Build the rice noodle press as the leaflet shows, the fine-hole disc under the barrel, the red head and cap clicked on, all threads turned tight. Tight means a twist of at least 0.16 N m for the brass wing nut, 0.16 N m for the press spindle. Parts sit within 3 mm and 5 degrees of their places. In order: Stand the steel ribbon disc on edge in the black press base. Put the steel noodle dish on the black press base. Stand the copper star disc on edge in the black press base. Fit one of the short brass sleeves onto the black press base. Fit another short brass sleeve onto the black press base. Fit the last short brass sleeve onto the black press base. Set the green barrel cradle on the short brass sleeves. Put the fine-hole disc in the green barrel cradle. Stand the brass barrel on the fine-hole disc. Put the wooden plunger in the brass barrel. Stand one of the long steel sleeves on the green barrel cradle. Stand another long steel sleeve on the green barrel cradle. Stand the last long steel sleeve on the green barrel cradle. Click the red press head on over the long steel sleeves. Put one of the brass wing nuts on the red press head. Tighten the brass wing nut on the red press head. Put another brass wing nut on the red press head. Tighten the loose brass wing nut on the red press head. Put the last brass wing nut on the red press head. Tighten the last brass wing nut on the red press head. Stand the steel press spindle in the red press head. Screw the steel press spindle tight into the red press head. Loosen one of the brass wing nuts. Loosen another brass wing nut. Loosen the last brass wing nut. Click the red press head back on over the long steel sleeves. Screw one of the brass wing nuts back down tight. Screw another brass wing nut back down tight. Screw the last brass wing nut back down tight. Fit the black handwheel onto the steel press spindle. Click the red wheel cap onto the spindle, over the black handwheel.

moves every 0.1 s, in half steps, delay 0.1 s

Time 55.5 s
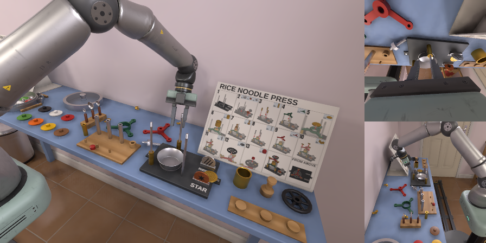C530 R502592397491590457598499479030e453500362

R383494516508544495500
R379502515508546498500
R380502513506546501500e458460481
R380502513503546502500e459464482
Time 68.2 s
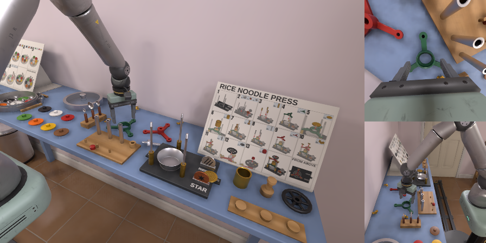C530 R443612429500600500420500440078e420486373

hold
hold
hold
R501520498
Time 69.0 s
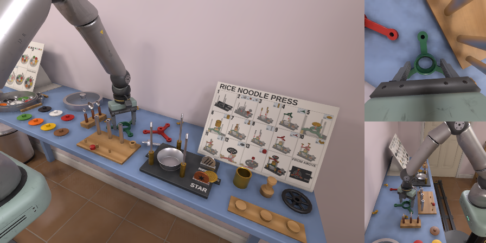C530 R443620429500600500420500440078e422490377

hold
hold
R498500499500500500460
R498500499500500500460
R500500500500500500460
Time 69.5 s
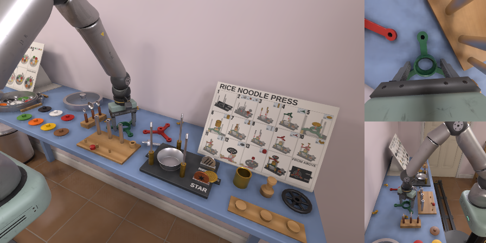C530 R443622429500600500420500440067e422491378

R500500500500500500490
R500500500500500500490
R500500500500500500490
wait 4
R502478501
R504452498e497474470
R518422483
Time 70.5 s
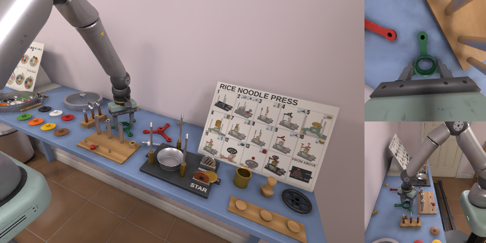C530 R443620429500600500420500440059e422490378

R539406463
R559414445
R574430432
R581440425
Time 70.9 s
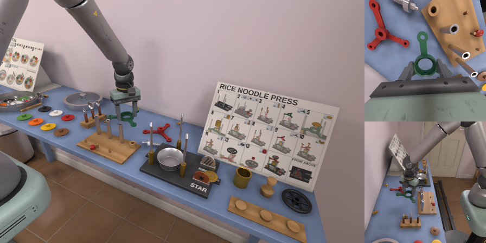C530 R451602421500600500420500440059e421480364

R580444422
R580444422
R582444423
R580442422
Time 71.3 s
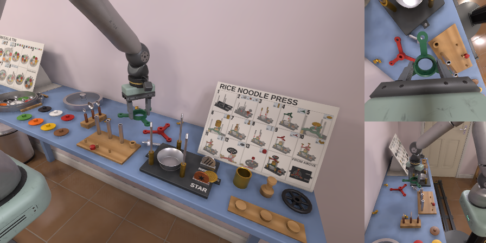C530 R469590404500600500420500440059e421475351

R582442423
R582444423
R581446425
R573450430e518502471
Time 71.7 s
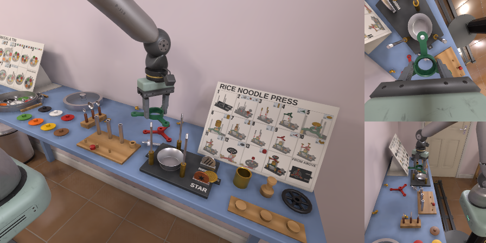C530 R486577387500600500420500440059e422473343

R563458438
R545486457
R525512478
R511516490
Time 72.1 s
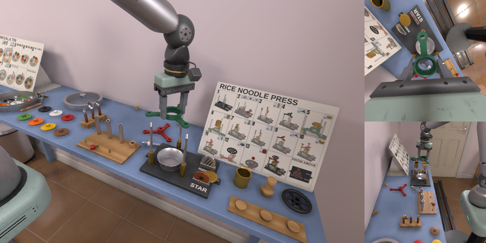C530 R500570374500600500420500440059e426473338

R502506497
hold
R499500502
hold
hold
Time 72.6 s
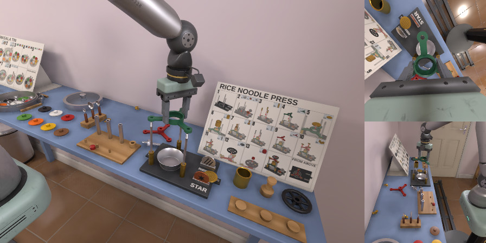C530 R501572373500600500420500440059e427474338

R499506502
R498514503
R499516502498498499500
R500512500
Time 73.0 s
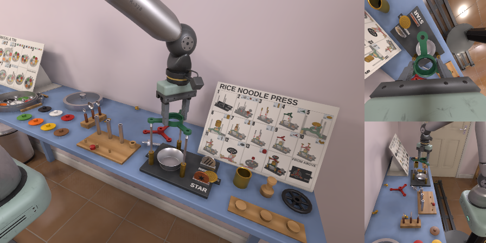C530 R501574373500600500420500440059e428474339

R500504500500500500500
R500500500
hold
hold
R500520500
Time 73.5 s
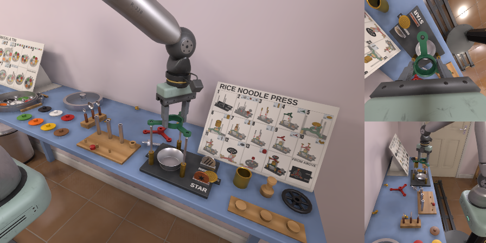C530 R501576373500600500420500439059e428475339

R500546500
R500570500
R498582499
R500584500
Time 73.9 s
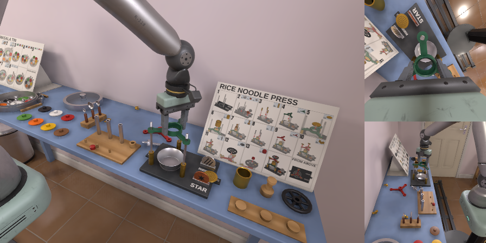C530 R501585373500600499420500440059e432477341

R500578500
R500558500
R500536500
R500516500
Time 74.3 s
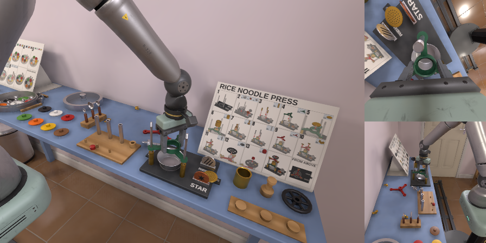C530 R501602373500600499420500439059e440482345

R498508499500500500517
hold
hold
hold
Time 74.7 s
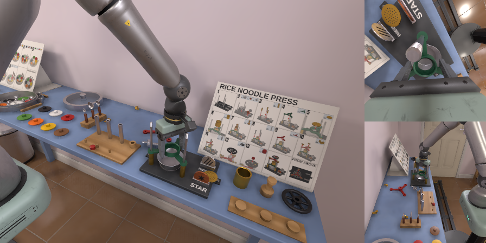C530 R501604373500600500420500439076e441483346

hold
hold
R500480500
R500456500
R500434500
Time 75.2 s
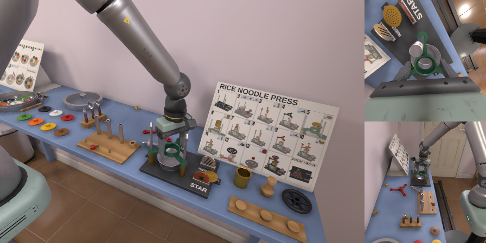C530 R501601373500600499420500439076e440483345

R502420501
R499414502
R502414501500502500500e468478476
R515416495500510500500
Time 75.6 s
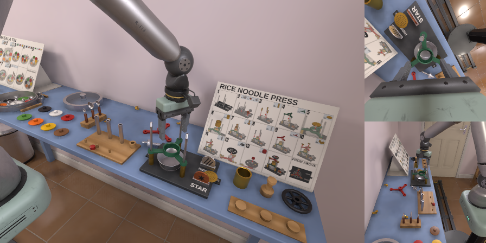C530 R501584373501600500420500440076e432477342

R534418486499522502493
R561430481501540503500
R585450472502556501500
R591486469500560500500
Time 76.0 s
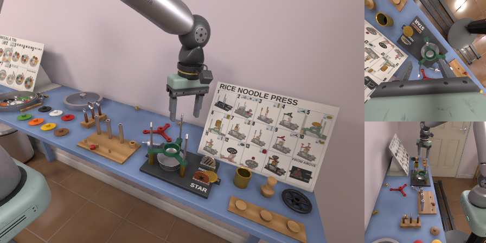C530 R511567370500600500409500459069e431476339

R580524472500554500500
R565566478500542500500
R550596483501532498500
R538612488499526497500
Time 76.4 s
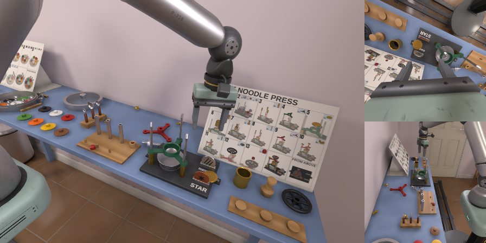C530 R527575364499600500400499495069e444484342

R531614488498522499500
R527614491500518500500e553552509
R526606492501516498500
R516582493501510498500
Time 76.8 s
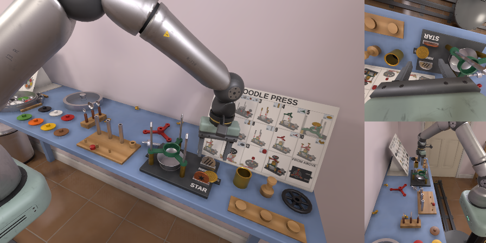C530 R534600361499600500401499512069e456495346

R505558499501504498500
R502530501
R500510500
R500502500
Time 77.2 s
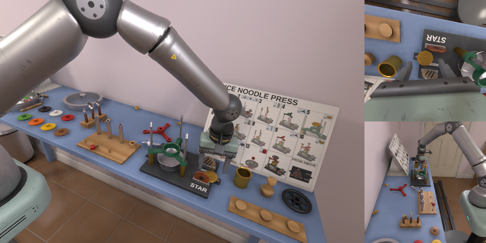C530 R536611361500600500401500515069e461502347

hold
hold
hold
R500518500
R500534500
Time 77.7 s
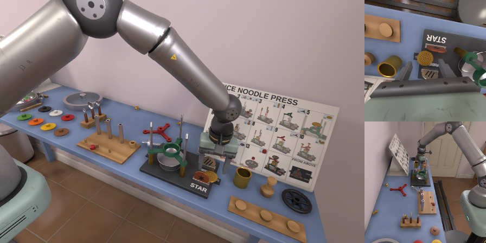C530 R536611361500600501401500515069e462502347

R500538500
R500530500
R500520500
R500508500
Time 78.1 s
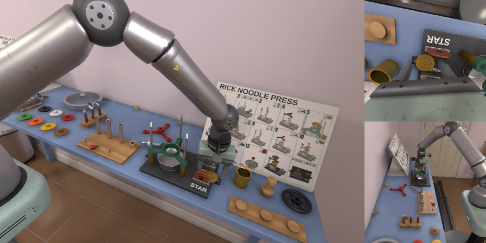C530 R536619361500600500401500515069e464505348

hold
R500504500499502502460
R500504500500502500460
R502502501499500497460
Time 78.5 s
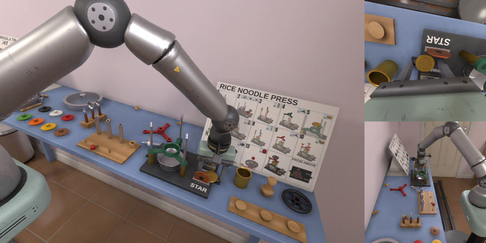C530 R535619361499600500401499516051e465506348

R501502498498500499490
R500504500500500500490
R500504500500500500490
hold
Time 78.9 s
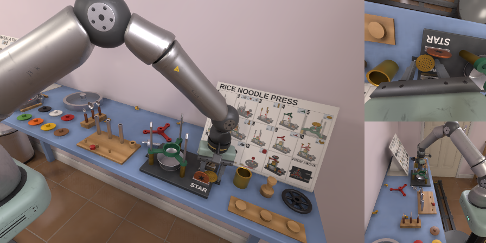C530 R535619361499600500401499516050e464506348

hold
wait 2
R500484500
R500462500501498498500
R492428502501496498500
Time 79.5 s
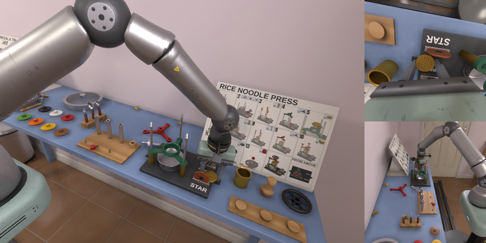C530 R535618361499600500401499516050e464505348

R482402506500492500500
R476390509499490502500e451442484
R473390509499488502500e450444482
R469390509499486502500
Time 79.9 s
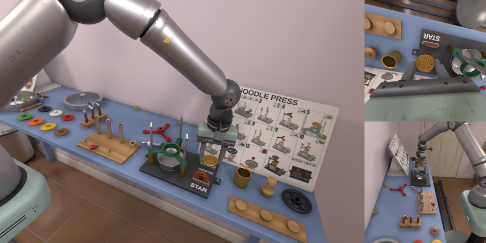C530 R532598362500600500401500510050e455495346

R463394515499484502500
R451410519499478502500
R437432523500472500500
R422474528500466500500
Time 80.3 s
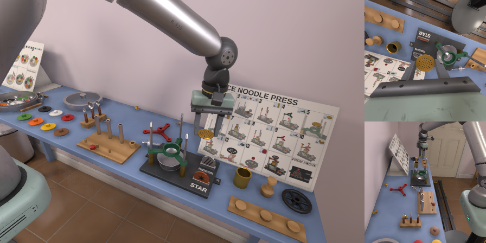C530 R524576365500600500400500497050e443483343

R410514532499460502500
R418544532499462502500
R433560525499470502500
R461580514501484503500
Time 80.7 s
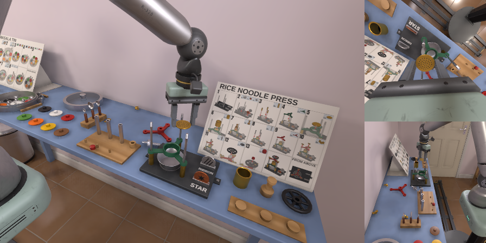C530 R506577372500600499405500470050e431476342

R484592507502494501500
R496578502e533522511
R497554501e526518507
R500528500500500500500
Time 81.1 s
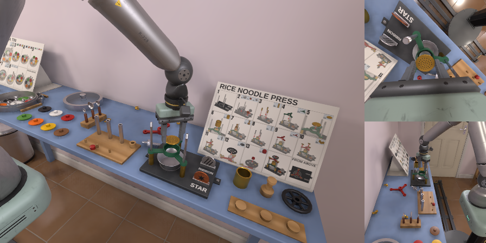C530 R500594374499600500407499462050e436480345

R501510498
hold
hold
R500500500
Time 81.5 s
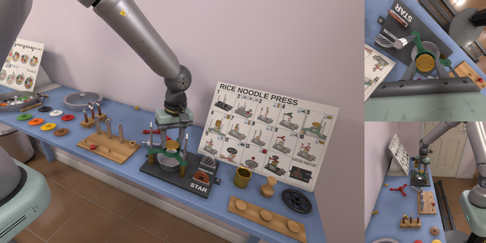C530 R500598374499600500407499462050e438481345

hold
hold
R500510500
R501516498
R501514498
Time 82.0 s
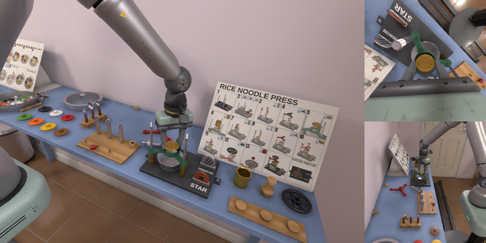C530 R500600374499600499407499462050e438481346

R500506500501500498510
hold
hold
hold
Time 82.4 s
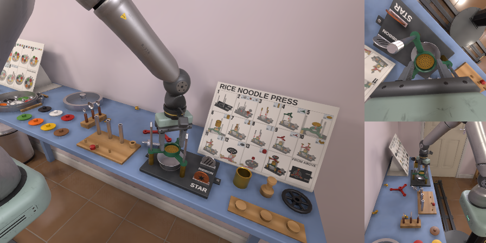C530 R500601374500600500407500462059e439482346

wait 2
R500484500
R500464500
R500438500
R503426499
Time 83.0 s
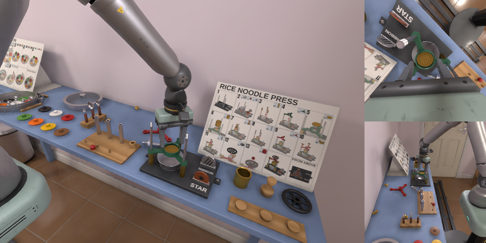C530 R500595374500600500407500462060e437480345

R513434498499504502500
R529456494499510502509
R561490488500522500500
R587518480498532499500
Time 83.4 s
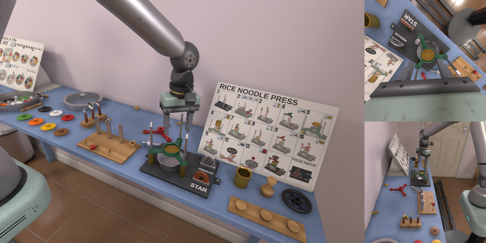C530 R505583373499600500405499467069e433478343

R601532477498538499500
R605534477501540498500e578558510
R608536476501540498500e579566506
R609536475501540498500e577574507
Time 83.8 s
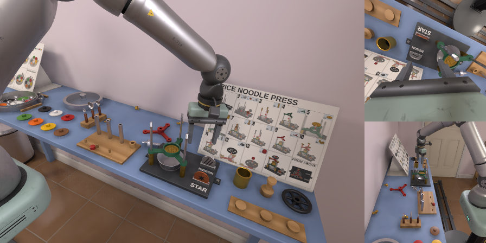C530 R527589367499600500400499496069e448488346

R607536478501540498500e576580506
R605534477501538498500
R603536476499538497500
R594538480499534497500
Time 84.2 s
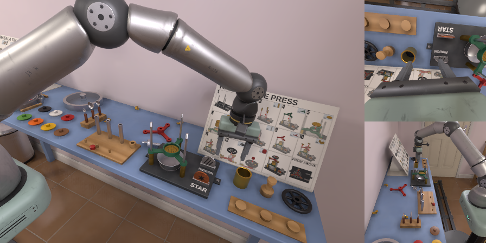C530 R551597362499600500403499526069e465506347

R564540487501524498500
R532540494501512498500
R511524497
R504510500
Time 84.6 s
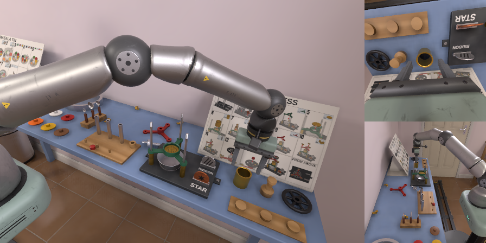C530 R562605359500600500408500540069e476524346

hold
R500502500500500500500
hold
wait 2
R498512499
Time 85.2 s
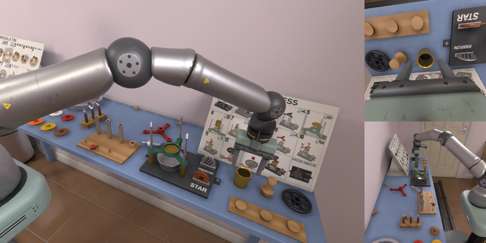C530 R563606359500600500408500540069e476525346

R498526499
R499534502
R499534502
R500528500
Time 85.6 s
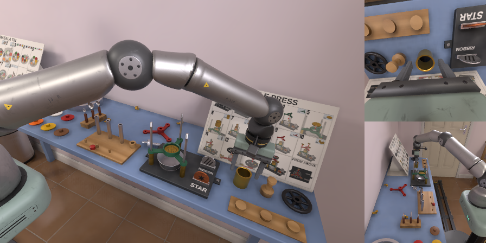C530 R562611359500600500408500540069e476526346

R501520498
hold
hold
R499500502500502500460
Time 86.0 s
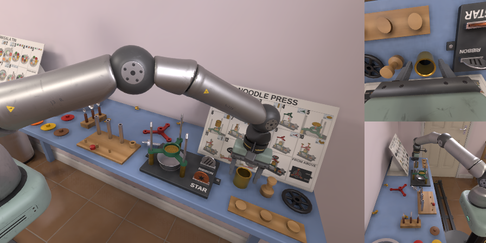C530 R562615359500600500408500540069e477528347

R499500502500502500460
R500500500500500500460
R500500500500500500490
R500500500500500500490
R500500500500500500490
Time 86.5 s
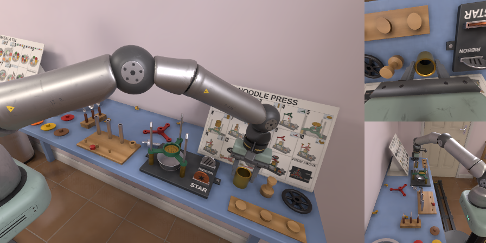C530 R562615359500600500409500541050e477528347

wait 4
R500478500
R495454501500496500500
R470428507501484498500
R441416513500472500500
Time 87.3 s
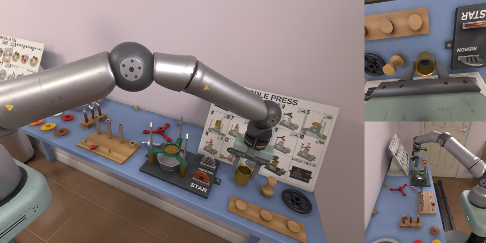C530 R562611359500600500408500540050e476526347

R421410518500462500500
R413416520499456502500
R410418520499456502500e427404486
R410420520499456502500
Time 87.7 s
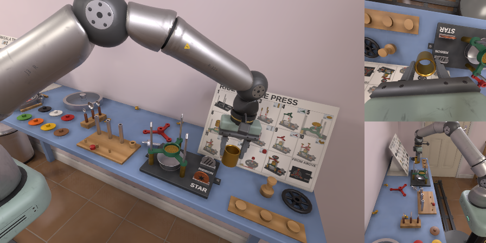C530 R546593363500600500401500514050e462503347

R404426519499452502500
R397438524499450502500
R391456525500446500500
R388472526502444501500
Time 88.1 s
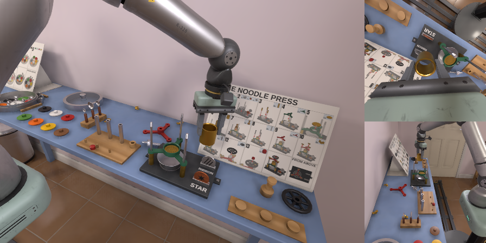C530 R525577368500600500402500478050e445485343

R400486521501450503500
R419496518499460502500
R449506511499474502500
R475514506499488502500
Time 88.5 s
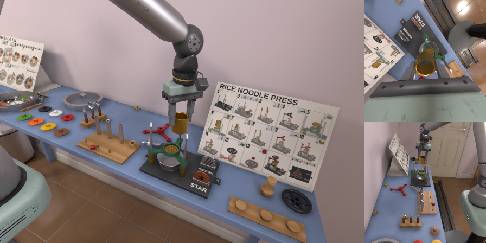C530 R504574373500600500417500444050e429475340

R493544503
R499570502
R500572500
R500554500
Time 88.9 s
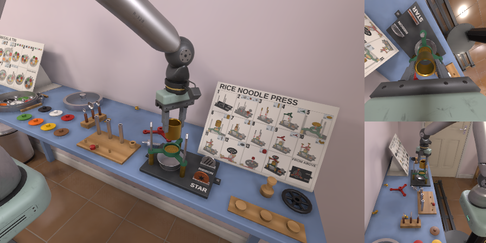C530 R500583374499600499420499440050e431476341

R500530500
R500510500
hold
hold
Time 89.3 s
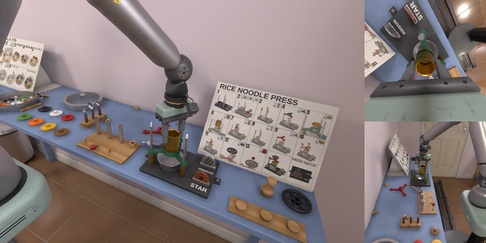C530 R500591374500600500420499440050e435479343

R500498500
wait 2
R500508500
R501518498503498499500e513506494
R501522498
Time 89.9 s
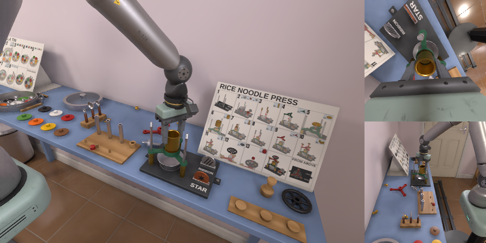C530 R500593374500600500420500439050e435479343

R499518497
R499510502
hold
hold
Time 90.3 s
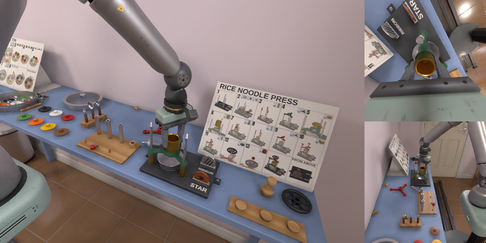C530 R501596374500600501421500439050e437480343

R500498500
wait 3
R500500500500500500513
hold
hold
